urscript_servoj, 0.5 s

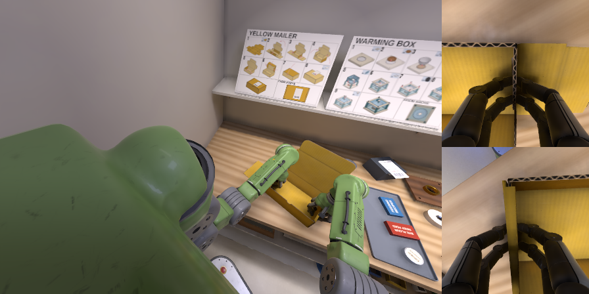R joints -22 26 40 29 38 -115 -36, 592 8 25, 0 0 -100, -10 99 0, 8, tips 18 -13 147, 18 11 147, -18 11 146, -18 -13 147. L joints 4 1 49 55 42 -124 -46, 561 236 21, 9 2 -100, -10 99 1, 0, tips 18 4 145, 18 -8 144, -18 -6 145, -18 6 145. Torso joints 754. Base. Head 54 46. Camera 81 66 742, 40 56 -72, 81 -58 0
servoj([-0.3825, 0.4471, 0.6939, 0.5032, 0.6667, -2.0062, -0.6236]) # right
rq_move(239) # right
set_thumb([0.018, -0.013, 0.147]) # right
set_index([0.018, 0.011, 0.147]) # right
set_middle([-0.018, 0.011, 0.146]) # right
set_ring([-0.018, -0.013, 0.147]) # right
servoj([0.0735, 0.0119, 0.8539, 0.9604, 0.7404, -2.1578, -0.7959]) # left
rq_move(255) # left
set_thumb([0.018, 0.004, 0.145]) # left
set_index([0.018, -0.008, 0.144]) # left
set_middle([-0.018, -0.006, 0.145]) # left
set_ring([-0.018, 0.006, 0.145]) # left
set_torso([0.754])
set_base([0.000, 0.000, 0.0000])
set_head([0.9462, 0.8084])

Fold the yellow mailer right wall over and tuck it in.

servoj([-0.3825, 0.4482, 0.6926, 0.5025, 0.6664, -2.0055, -0.6240]) # right
rq_move(195) # right
set_thumb([0.018, -0.024, 0.147]) # right
set_index([0.018, 0.023, 0.147]) # right
set_middle([-0.018, 0.023, 0.146]) # right
set_ring([-0.018, -0.023, 0.147]) # right
servoj([0.0745, 0.0111, 0.8523, 0.9620, 0.7403, -2.1541, -0.7998]) # left
set_thumb([0.018, -0.021, 0.129]) # left
set_index([0.018, 0.035, 0.105]) # left
set_middle([-0.018, 0.033, 0.115]) # left
set_ring([-0.018, -0.030, 0.121]) # left
set_base([0.000, 0.000, 0.0001])
